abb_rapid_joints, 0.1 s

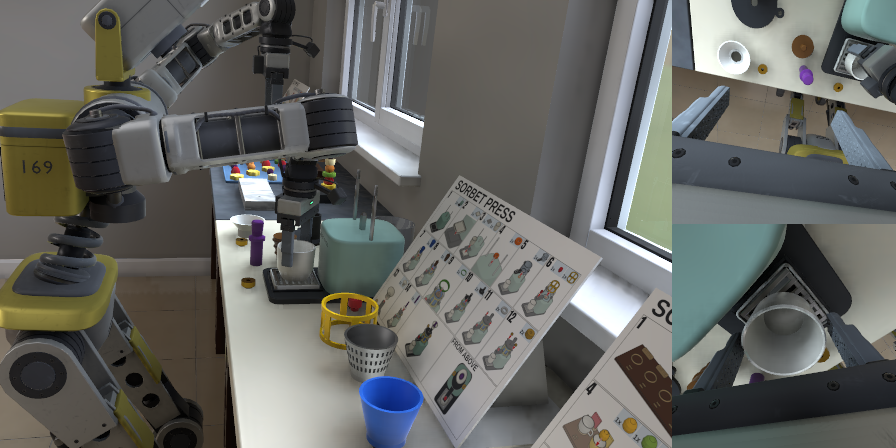R joints 101 4 -108 97 -81 72 -60, 362 52 76, 0 0 -100, -49 -87 0, 87. L joints 136 61 -100 115 124 -108 58, 325 251 327, 0 -1 -100, 0 -100 1, 110. Torso joints 388. Base. Camera 170 -1063 497, 22 93 -30, 97 -21 8
T_ROB_R: MoveAbsJ [100.6,3.8,-107.6,97.3,-81.2,72.2,-59.9], vmax, fine, tool0;
T_ROB_R: g_MoveTo 87.1;
T_ROB_L: MoveAbsJ [136.0,60.6,-99.7,114.6,124.1,-107.6,57.8], vmax, fine, tool0;
T_ROB_L: g_MoveTo 110.0;
Set_torso [387.6];
Set_base [0.0,0.0,0.0];

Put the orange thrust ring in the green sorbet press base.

T_ROB_R: MoveAbsJ [101.3,4.0,-106.9,97.5,-80.6,72.8,-60.0], vmax, fine, tool0;
Set_base [-0.2,0.0,0.0];
